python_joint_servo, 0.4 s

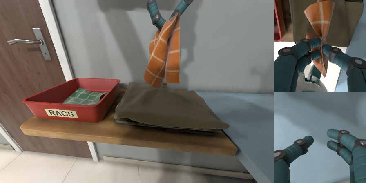R joints 138 78 -120 95 116 -75 33, 518 -314 159, -1 -1 -100, 100 1 -1, 23, tips 0 -21 145, 12 19 147, -12 19 147. L joints 138 64 -96 106 -61 83 2, 450 123 226, 0 -1 -100, 43 -90 1, 0, tips 0 12 145, 12 -6 147, -12 -4 145. Torso joints 424. Base. Head 30 25. Camera 182 46 169, 78 45 -42, 50 -87 0
right.servo_j([2.411, 1.356, -2.094, 1.655, 2.032, -1.313, 0.576])
right.gripper.move(0.023)
right.move_thumb(0.000, -0.021, 0.145)
right.move_index(0.012, 0.019, 0.147)
right.move_middle(-0.012, 0.019, 0.147)
left.servo_j([2.406, 1.122, -1.675, 1.856, -1.067, 1.453, 0.027])
left.gripper.move(0.000)
left.move_thumb(0.000, 0.012, 0.145)
left.move_index(0.012, -0.006, 0.147)
left.move_middle(-0.012, -0.004, 0.145)
torso.move(0.424)
base.move(0.000, 0.000, 0.000)
head.move(0.523, 0.437)

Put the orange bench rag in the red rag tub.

right.gripper.move(0.022)
right.move_thumb(0.000, -0.021, 0.146)
right.move_index(0.012, 0.019, 0.146)
left.servo_j([2.418, 1.320, -1.699, 1.955, -1.077, 1.493, -0.064])
left.move_thumb(0.000, -0.016, 0.129)
left.move_index(0.012, 0.017, 0.134)
left.move_middle(-0.012, 0.015, 0.134)
